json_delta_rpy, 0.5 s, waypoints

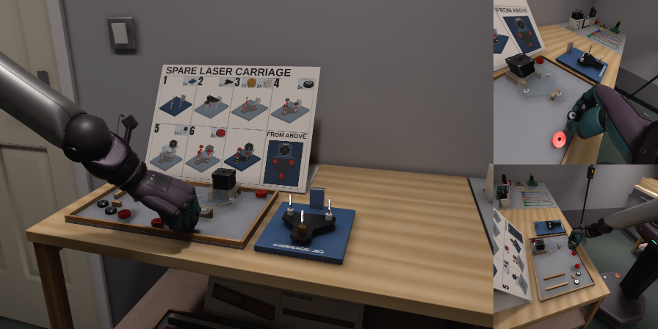R 544 -44 21, 34 12 -93, 34 -94 0, 9, tips 16 30 124, 16 65 125, 7 44 67, -10 41 60, -21 40 54. Camera -26 -503 388, 83 46 -33, 48 -88 -2

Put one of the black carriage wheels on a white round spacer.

{"arm": {"position": {"x": 0.1, "y": 0.6, "z": 31.5}, "grip": 0.00, "thumb": {"thumb_x": 0.0, "thumb_y": 5.6, "thumb_z": -1.2}, "index": {"index_x": 0.6, "index_y": -5.2, "index_z": -1.2}, "middle": {"middle_x": -0.1, "middle_y": -0.1, "middle_z": -0.1}, "ring": {"ring_x": -0.1, "ring_y": 0.0, "ring_z": -0.4}, "little": {"little_x": 0.6, "little_y": 0.0, "little_z": 0.0}}}
